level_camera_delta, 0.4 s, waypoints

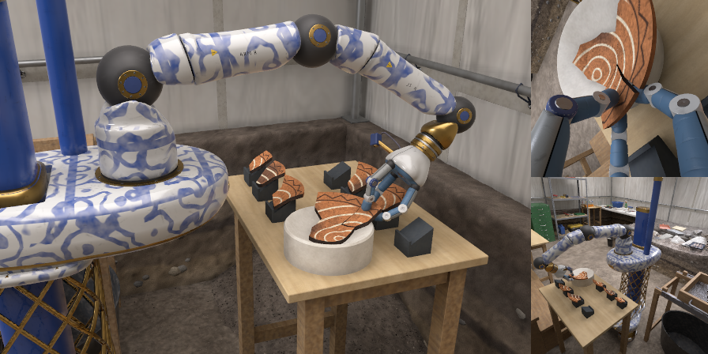R 205 449 942, -68 70 -24, 62 72 31, 16, tips 0 -9 145, 16 12 146, -17 10 146. Base. Camera 529, 0 37 93, 100 1 0

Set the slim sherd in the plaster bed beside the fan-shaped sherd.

R499503501500500500484t500507497i502491500m504498501 B500500500
